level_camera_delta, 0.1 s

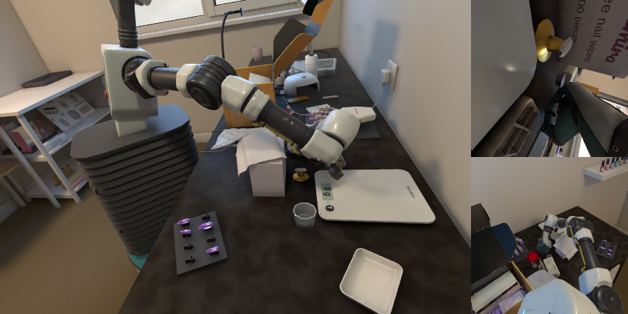R 152 436 675, 31 57 76, -95 17 26, 2, tips 19 34 106, 19 57 108, 7 45 65, -10 42 57, -22 42 52. Base. Camera 1195, -9 55 83, 99 16 0

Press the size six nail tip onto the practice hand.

R500501499499500502498t500505498i501496498m500500500r500500500l500500500 B500500500
